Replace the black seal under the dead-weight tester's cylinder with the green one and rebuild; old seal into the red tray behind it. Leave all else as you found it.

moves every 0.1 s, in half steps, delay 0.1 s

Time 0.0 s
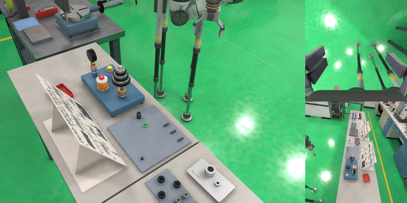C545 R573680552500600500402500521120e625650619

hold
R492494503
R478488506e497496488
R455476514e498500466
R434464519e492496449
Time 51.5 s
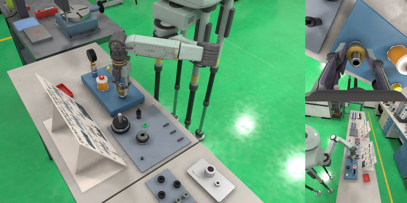C545 R466708474500600500402500518041e556655471

R500500500500386500500e500500500
R500500500500390500500e500500500
R502500499502388499500e499502498
R502500499502386499500e499504498
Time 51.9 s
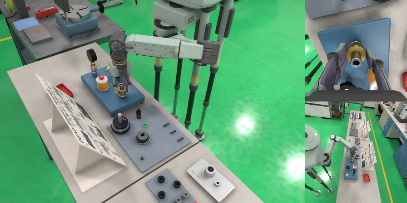C545 R466708474500600500420500440041e556654471

R500500500500388500500e500500500
R500500500500388500500e498506497
R500500500502388499500e499500498
R500500500502388499500e500500500
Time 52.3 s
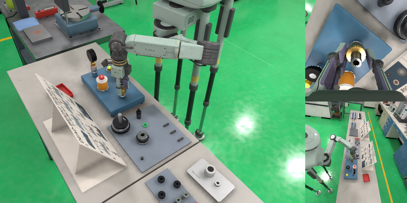C545 R466708474500600500489500401041e556655471

R500500500500388500500e500492504
R501498502500388500500e501498502
R501498502500390500500e499502498
R500498500500388500500e500498500
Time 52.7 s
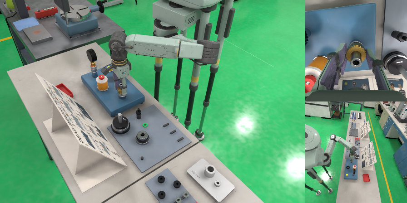C545 R466707474500600500565500424041e556654471

R500498500500390500500e499502498
R500498500500388500500e500500500
R500498500500388500500e500500500
R500498500500386500500e502502499
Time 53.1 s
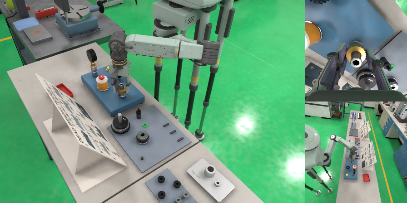C545 R466707474500600500600500496041e556654471

R500498500500388500500e501498502
R500498500500386500500e499502498
R500498500500396500500e501494502
R500498500500432500500
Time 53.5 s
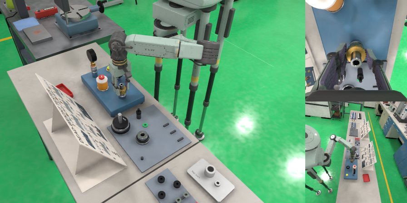C545 R466707474500600500573500568041e556654471

hold
R500498500500496500500
hold
R500498500500508500510
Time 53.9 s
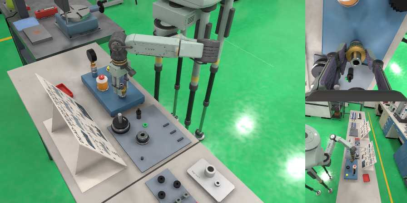C545 R466707474500600500565500576041e556653472

R500498500500546500507
R500500500500588500500
R500502500500610500500e491558475
R500502500500614500500e489550479
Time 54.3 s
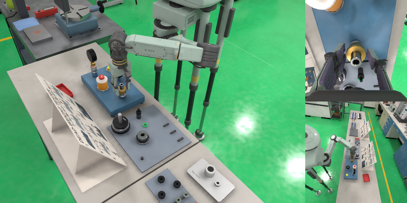C545 R466707474500600500594500533048e555660468

R498500501500614500500e495520491
R500500500500612500500e498506497
R500500500500614500500e497500499
R500500500500616500500e501494502
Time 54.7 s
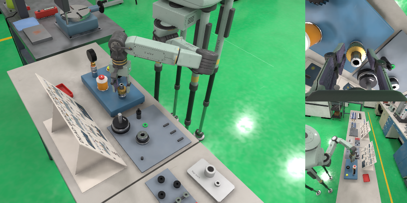C545 R466707474500600500588500453048e554664467

R500502500500614500500e500500500
R501500502500612500500e500502500
R500500500500614500500e499506498
R500500500500616500500e504494502
